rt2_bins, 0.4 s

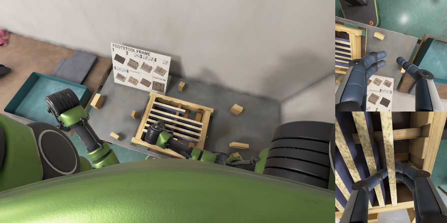R 283 52 863, -8 2 -100, -95 29 9, 10, tips 0 -13 145, 12 14 146, -12 14 146. L 304 419 1114, 0 0 -100, 15 99 0, 22, tips 0 21 146, 12 -18 146, -12 -19 147. Base. Head 0 69. Camera 87 1 1778, 36 0 -93, 0 -100 0

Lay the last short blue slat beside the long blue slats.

0 128 129 128 128 127 128 232 128 110 136 128 146 136 128 146 136 127 128 128 128 128 128 211 128 128 128 128 128 128 128 128 128 128 128 128 128 128
